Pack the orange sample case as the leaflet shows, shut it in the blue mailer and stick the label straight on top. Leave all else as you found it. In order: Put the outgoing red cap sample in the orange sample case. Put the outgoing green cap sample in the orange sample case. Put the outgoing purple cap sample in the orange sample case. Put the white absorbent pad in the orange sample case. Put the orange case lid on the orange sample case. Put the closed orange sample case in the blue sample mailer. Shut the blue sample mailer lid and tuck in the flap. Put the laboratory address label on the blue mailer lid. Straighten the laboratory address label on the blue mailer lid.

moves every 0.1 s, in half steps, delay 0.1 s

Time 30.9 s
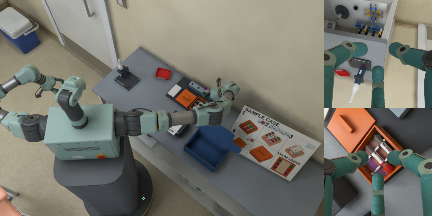C561 R573856463466590526582542462031t500477647i520512647m480512647e561775391 L353839465540591514409538513033t500525647i521488646m479488646e280788406

R483464531504426429500
R484472535504426429500
R485478538504426429500
R487488546501426431500
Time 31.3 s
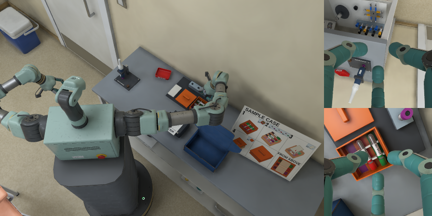C561 R571851468491598519600509497031t500477647i520512647m480512647e561773390 L353840466540591514409538513033t500525647i521488646m479488646e280788406

R492496554501426431500
R496504563501426431500
R501508568503428433500
R502510564503436441500
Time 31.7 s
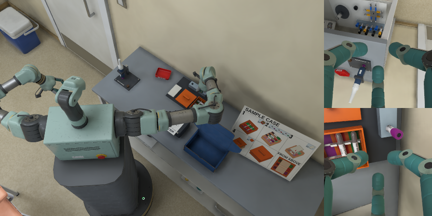C561 R571851476518596521591475534031t500476647i520512647m480512647e560777395 L353840466540591514409538513033t500525647i521488646m479488646e280788406

R502510554503448451500
R500506535502464466500
hold
hold
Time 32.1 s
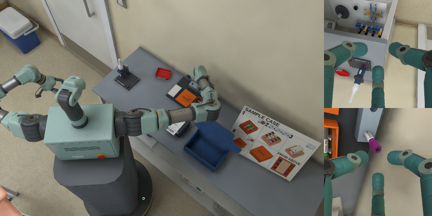C561 R572853484534589529570455556031t500476647i520512647m480512647e559780399 L353840466540591514409538513033t500525647i521488646m479488646e280788406

hold
hold
hold
R502516500e496506509
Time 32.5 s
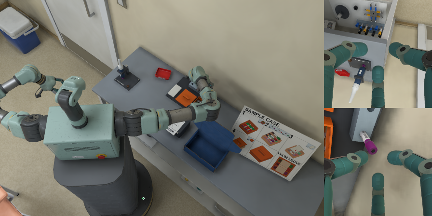C561 R572853485536588530567453557031t500476647i520512647m480512647e559781399 L353840466540591514409538513033t500525647i521488646m479488646e280788406

R505532503e494508519
R507544504e491516521
R507544504
R506540501
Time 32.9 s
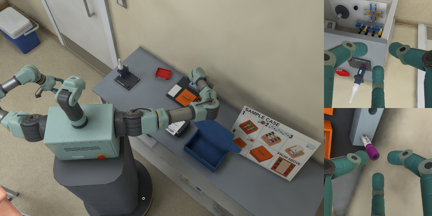C561 R573859485536588530567453557031t500476647i520512647m480512647e558782401 L353840466540591514409538513033t500525647i521488646m479488646e280788406

R502536500
R500524500
hold
hold
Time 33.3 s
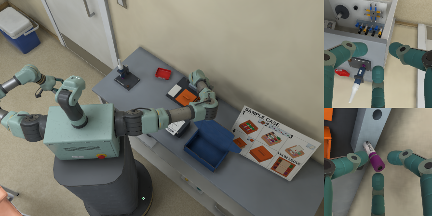C561 R573863486536588530567453557031t500476647i520512647m480512647e557784403 L353840466540591514409538513033t500525647i521488646m479488646e280787406

hold
hold
Rt500504500i496498500m504498500
Rt500505500i495497500m505497500
Rt500505500
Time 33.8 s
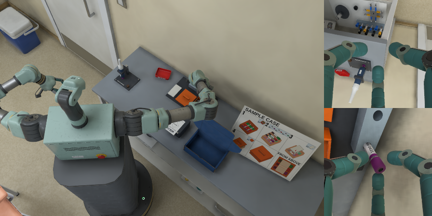C561 R573864486536588530567453557025t500479647i518510647m482510647e557784403 L353840466540591514409538513033t500525647i521488646m479488646e280787406

Rt500505500i495497500m505497500
Rt500501499i498499499m502499499
Rt500505498i494496497m506496497
Rt500503500i498499500m502499500
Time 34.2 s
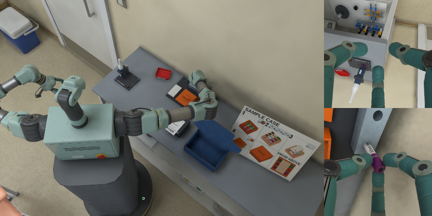C561 R573864486536588530567453557016t500483646i514508646m487508646e557784403 L353840466540591514409538513033t500525647i521488646m479488646e280787406

Rt500504499i495497498m505497498
Rt500507497i490495495m509495495
Rt500510495i486492492m514492492
R500492498
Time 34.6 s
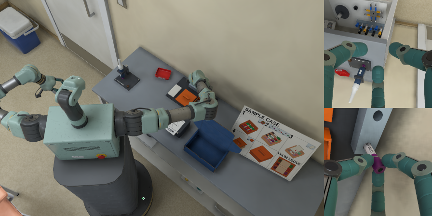C561 R573864486536588530567453557013t500485646i512507646m488507646e557784403 L353840466540591514409538513033t500525647i521488646m479488646e280787406

R500470498m512493493
R499444496502502502500
R486426482502510509500
R473424463501522521500
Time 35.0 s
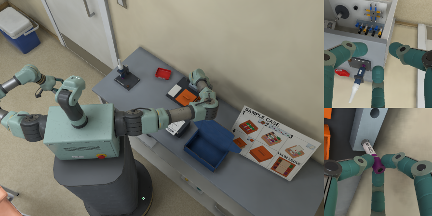C561 R573858486535589530568454556012t500485646i512507646m488507646e558782401 L353840466540591514409538513033t500525647i521488646m479488646e280787406

R462444442500538535500
R462468426499552549500
R469490419497562557500
R481502420498566561500
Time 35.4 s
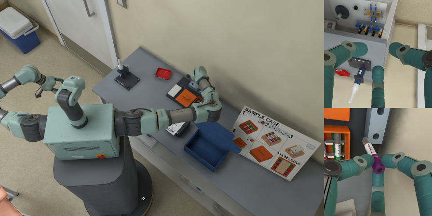C561 R568852478525593525584466543012t500485646i512506646m488507645e560777396 L353840466540591514409538513033t500525647i521488646m479488646e280787406

R493508423498568563500
R499512424500570564500
R503514425500570564500
R503514425500570564500
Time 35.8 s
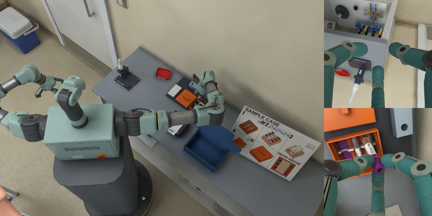C561 R566854465499598519600500506012t500485646i512506646m488507645e562771388 L353840466540591514409538513033t500525647i521488646m479488646e280787406

R503514425499570566500
R503514425499570566500
R502516429500568564500
R502518437501566560500
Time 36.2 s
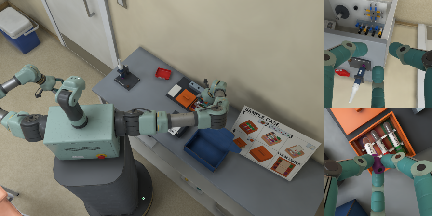C561 R566857454474594524590532472012t500485646i512506646m488507645e562767382 L353840466540591514409538513033t500525647i521488646m479488646e280788406

R502520453500560553500
R502522472500550545500i487495493m511494494
R503516486501534531500
R499510496500520518500
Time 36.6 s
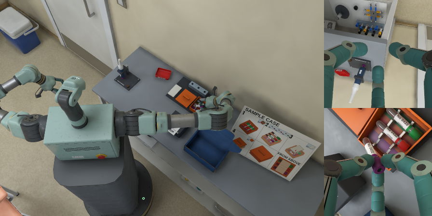C561 R566861449459585533569552449012t500485646i512507646m488507645e562767381 L353840466540591514409538513033t500525647i521488646m479488646e281788406

R498502498
hold
hold
hold
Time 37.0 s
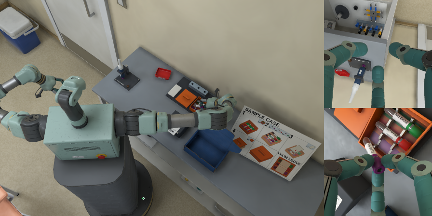C561 R566861449458584534565554447012t500485646i512507646m488507645e562768381 L353840466540591514409538513033t500525647i521488646m479488646e281788406

R496518499502500500500
R493538503503500503500
R488552506
R488552508
R488536506
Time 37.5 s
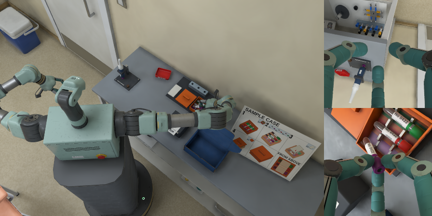C561 R565866449457583535564556447012t500485646i512507646m488507645e562772384 L353840466540591514409538513033t500525647i521488646m479488646e281788406

hold
hold
hold
R498498498
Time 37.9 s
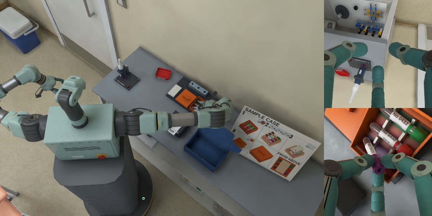C561 R564870450457583536564556447012t500485646i512507646m488507645e562773385 L353840466540591514409538513033t500525647i521488646m479488646e280787406

hold
Rt500507497i491495496m509496496
Rt500502499i497498499m503498499
Rt500499500i501500500m499500500
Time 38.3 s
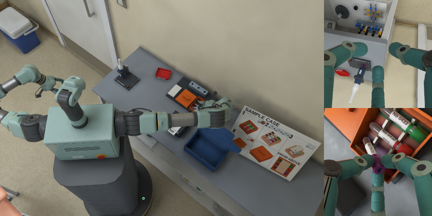C561 R564870450457583535564556447013t500485646i512507646m488507646e562774385 L353840466540591514409538513033t500525647i521488646m479488646e281788406

Rt500498500i502501500m498501500
Rt500497500i502502500m497502500
Rt500496500i503502500m497502500
hold
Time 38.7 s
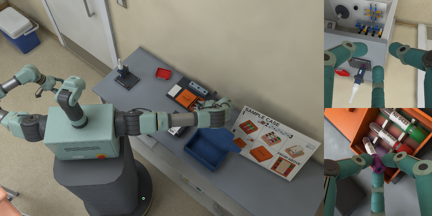C561 R564870450457583536564556447019t500482646i514508646m485509646e562774385 L353840466540591514409538513033t500525647i521488646m479488646e281788406

Rt500497500i504502500m497502500
Ri503502500
Rm498501500
Rt500499500
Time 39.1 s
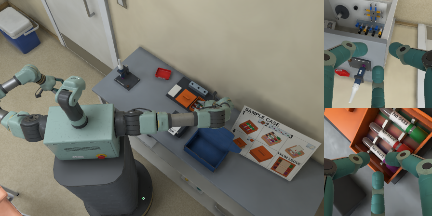C561 R564870450457583536564556447027t500479646i518511646m482510646e562774385 L353840466540591514409538513033t500525647i521488646m479488646e281788406

Ri501501500
Rm499501500
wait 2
R499464496t500491500i508504500m492505500
R498432498498504500500t500482500i515509500m485509500
R484410509491524504500t500475500i522512500m478512500
R465412521481546510500t500473500i524514500m476514500
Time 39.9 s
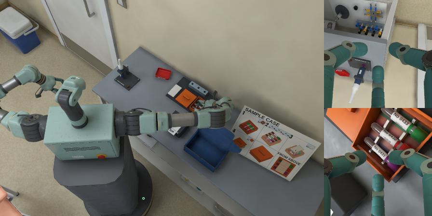C561 R564866450457583535564556447049t500467646i527516646m473516646e562769382 L353840466540591514409538513033t500525647i521488646m479488646e281788406

R445434535472566514500t500473500i525514500m475514500e501464469
R435458543467576517500t500477500i522513500m478513500
R432476548467582519500
R431486550465586519500e499496520 Le502504502
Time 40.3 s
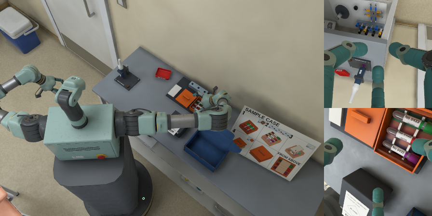C561 R557856455463585537540550424112t500435647i555532647m445532647e562765379 L353840465540591514409538513033t500525647i521488646m479488646e281788406

R431492550465586519500e498502528
R429494552465586519500m499500500
R428498555465586519500
R427500559465588519500
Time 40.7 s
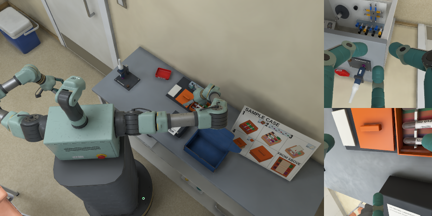C561 R548856463470589535499537407122t500431647i560535647m440535647e562766383 L353840466540591514409538513033t500525647i521488646m479488646e281788406

R425508567465590519500
R425514575463592518500
R423524585463592518500
R423532595463592518500
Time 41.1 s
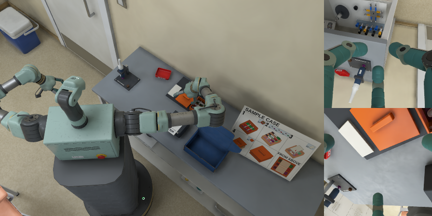C561 R537857473476592530456517412122t500431646i560535647m440534647e561777392 L353840466540591514409538513033t500525647i521488646m479488646e281788406

R422540601463590518500
R424542602465588519500
R427540594468578515500
R437534580473566512500
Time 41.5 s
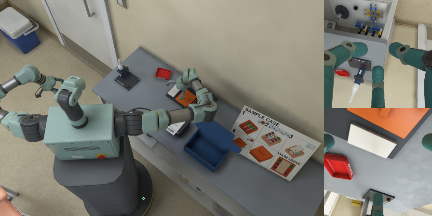C561 R526864487478595523420496440122t500431646i560535647m440534647e553793409 L353840466540591514409538513033t500525647i521488646m479488646e281788406

R452524557479548510500
R472512533488530506500
hold
hold
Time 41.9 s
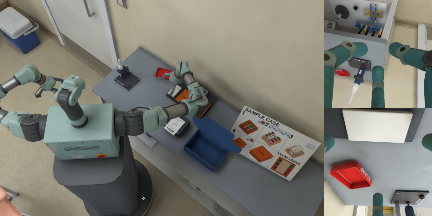C561 R519868496479596518408487462122t500431646i560535647m440534647e547799418 L353840466540591514409538513033t500525647i521488646m479488646e280788406

hold
hold
R498500500
R500516500
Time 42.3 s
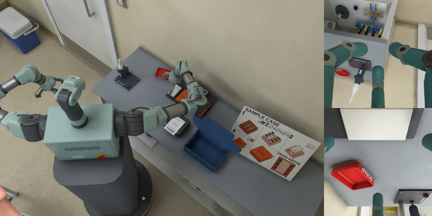C561 R519868496479596518408486464122t500431646i560535647m440534647e547799418 L353840466540591514409538513033t500525647i521488646m479488646e280788406

R502532500
R502544498
R503544497
R500540498
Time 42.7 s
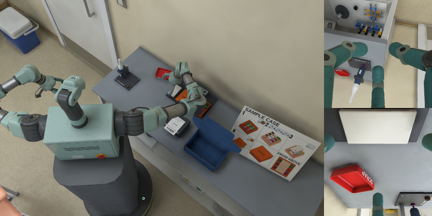C561 R519872497479596518408486464122t500431646i560535647m440534647e545802418 L353840466540591514409538513033t500525647i521488646m479488646e280788406

R500532498
R500522498
hold
hold
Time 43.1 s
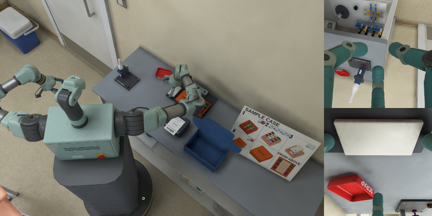C561 R519877497479596518408486464122t500431646i560535647m440534647e544804419 L353840466540591514409538513033t500525647i521488646m479488646e280788406

Ri500499500
hold
hold
Rt500509501i495496500
Rt500510501i492494501
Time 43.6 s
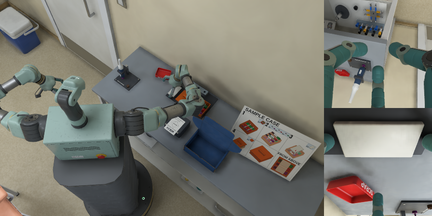C561 R520877497479596517408486464121t500432647i559535646m440534647e544804419 L353840466540591514409538513033t500525647i521488646m479488646e280788406

hold
R498500498500500500500t500502501i496497501
Rt500497500i499500501
Rt500496500i500501500
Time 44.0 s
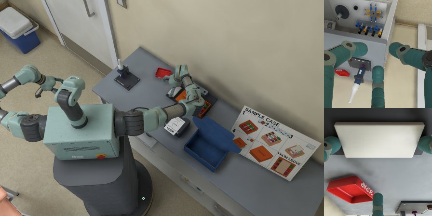C561 R520877497479596518408487464114t500438648i555532647m440534647e544804419 L353840466540591514409538513033t500525647i521488646m479488646e280788406

R498502498
Rt500499500i499500500
Ri497498500
Rt500501500i496497501
Ri495496501
hold
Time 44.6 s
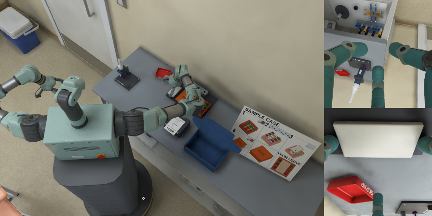C561 R520877497479596518408487464115t500436647i554532647m440534647e544804419 L353840466540591514409538513033t500525647i521488646m479488646e280788406

hold
R498478498
R501452496
R511420488
R528402476i497497500
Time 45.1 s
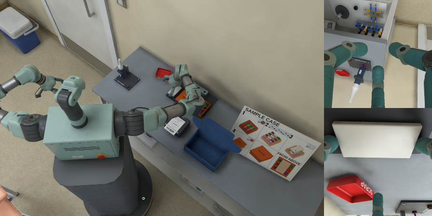C561 R519875497479596517408486464113t500436647i552531647m440534647e545801418 L353840466540591514409538513033t500525647i521488646m479488646e280788406

R559416448i496496500
R588444421i495496500
R612472402500498500500t500502500
R622488395t500503500
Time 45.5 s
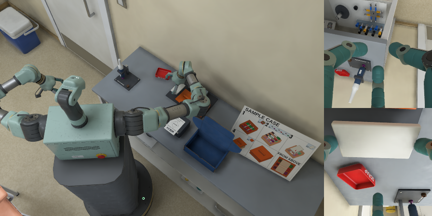C561 R528863490479596518408487464113t500435647i550530647m440534647e553793409 L353840466540591514409538513033t500525647i521488646m479488646e280788406

R627494393
R627496393500498500500
R620494398500498500500
R610496406
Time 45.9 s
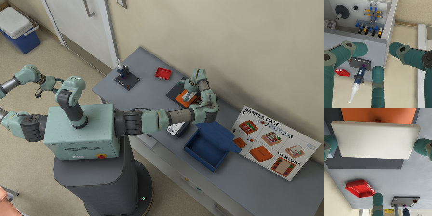C561 R546863474479596517408486463112t500435647i550530647m440534647e559783395 L353840466540591514409538513033t500525647i521488646m479488646e280788406

R589504424
R567514441
R541516462
hold
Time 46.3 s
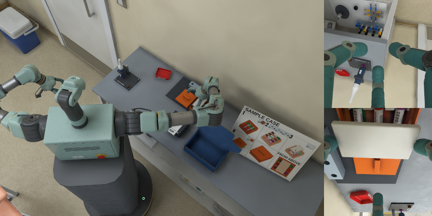C561 R560864463478596517408486462112t500435647i550530647m440534647e561777390 L353840466540591514409538513033t500525647i521488646m479488646e281788406

hold
hold
hold
hold
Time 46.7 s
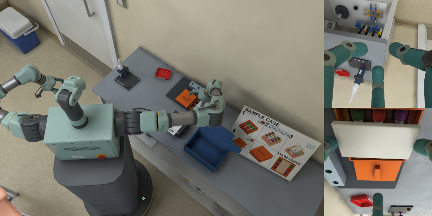C561 R562865462478596517408486462112t500435647i550530647m440534647e561777390 L353840466540591514409538513033t500525647i521488646m479488646e281788406

R489504502492498490500
R480510506484496482500
R475514511479496475500
R475516513479496475500
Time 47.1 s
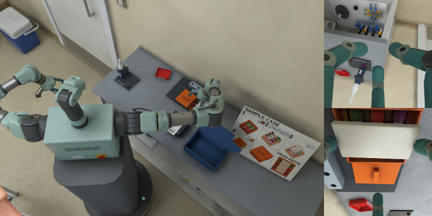C561 R560867462484598511408490462112t500435647i550530647m440534647e560779392 L353839466540591514409538513033t500525647i521488646m479488646e281788406

R484520509486498480500
R489524504491498488500
R494520501
hold
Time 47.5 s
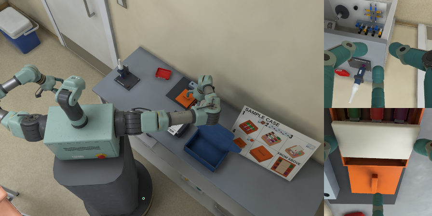C561 R558870463492600505408495461112t500435647i550530647m440534647e559783395 L353840466540591514409538513033t500525647i521488646m479488646e281788406

hold
hold
R498498498
hold
Rt500496500i506503500
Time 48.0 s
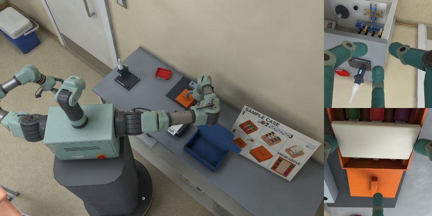C561 R558871464493600504408495461112t500435647i550530647m440534647e559785396 L353840466540591514409538513033t500525647i521488646m479488646e281788406

Rt500495500i508504499
Rt500495499i509505498
Rt500495499i506504499
Rt500497500i503502500
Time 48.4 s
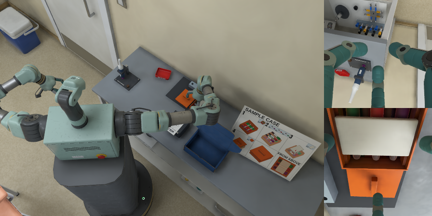C561 R558871463493600504408495461122t500430646i558535646m440534647e559785396 L353840466540591514409538513033t500525647i521488646m479488646e281788406

Rt500500501i502500501
Rt500502500
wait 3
R496472499500498500500t500508500i493496500m507496500
R493452503500494498500t500512500i490494500m510494500
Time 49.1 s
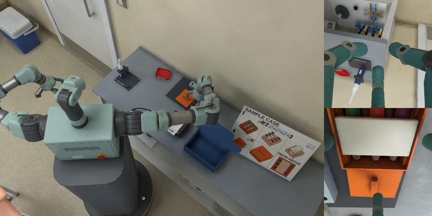C561 R558871463493600504408495461121t500432646i559534647m441534647e559785396 L353840466540591514409538513033t500525647i521488646m479488646e281788406

R480446514501480496500m510494500
R466458523499466494500t500507500i490494500m510494500
R456478531497456493500t500504500i490494500m511494500
R451492536496454491500t500504500i490494500m511494500
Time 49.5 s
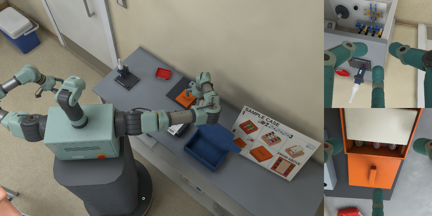C561 R555865466495600503414497449094t500443646i547527647m454526647e559784397 L353840465540591514409538513033t500525647i521488646m479488646e281788406

R453504536497458493500t500506500i490494500m510494500
R455510535497464493500t500508500i490494500m510494500
R458516531499472496500t500508500i490494500m510494500
R458518530499478496500t500511500i490494500m511494500
